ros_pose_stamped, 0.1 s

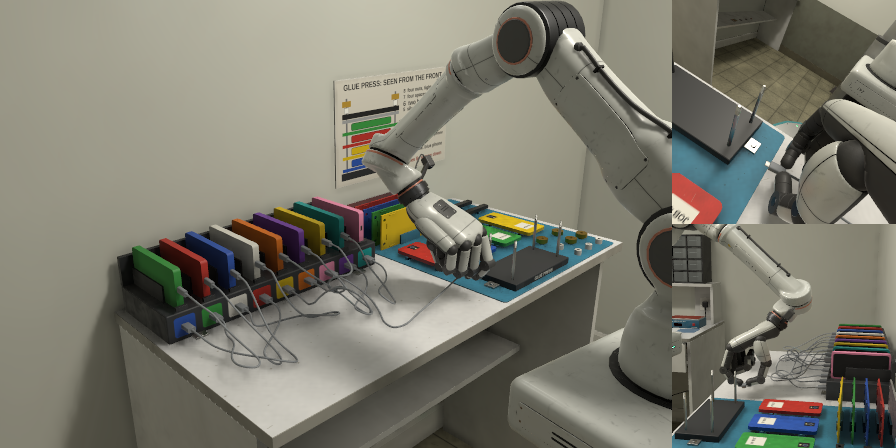R 560 -98 31, 3 -19 -98, -96 -27 2, 0, tips 25 53 154, 26 81 156, 9 64 89, -14 60 80, -31 59 72. Base. Camera -288 748 572, 79 -51 -34, -55 -84 -2
pose: {position: {x: 0.5599, y: -0.0982, z: 0.0311}, orientation: {x: 0.795, y: -0.599, z: 0.070, w: 0.065}}
gripper: {position: 0.0000}
thumb: {thumb_x: 0.0245, thumb_y: 0.0533, thumb_z: 0.1538}
index: {index_x: 0.0258, index_y: 0.0810, index_z: 0.1557}
middle: {middle_x: 0.0090, middle_y: 0.0639, middle_z: 0.0894}
ring: {ring_x: -0.0142, ring_y: 0.0602, ring_z: 0.0799}
little: {little_x: -0.0311, little_y: 0.0590, little_z: 0.0720}
base: {forward: 0.0000, left: 0.0000, turn_left: 0.000}

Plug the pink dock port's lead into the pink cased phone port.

pose: {position: {x: 0.5635, y: -0.0961, z: 0.0426}, orientation: {x: 0.821, y: -0.561, z: 0.100, w: 0.019}}
thumb: {thumb_x: 0.0255, thumb_y: 0.0606, thumb_z: 0.1507}
index: {index_x: 0.0269, index_y: 0.0740, index_z: 0.1524}
middle: {middle_x: 0.0090, middle_y: 0.0634, middle_z: 0.0897}
ring: {ring_x: -0.0146, ring_y: 0.0598, ring_z: 0.0800}
little: {little_x: -0.0305, little_y: 0.0588, little_z: 0.0723}
base: {forward: 0.0001, left: 0.0000, turn_left: 0.000}
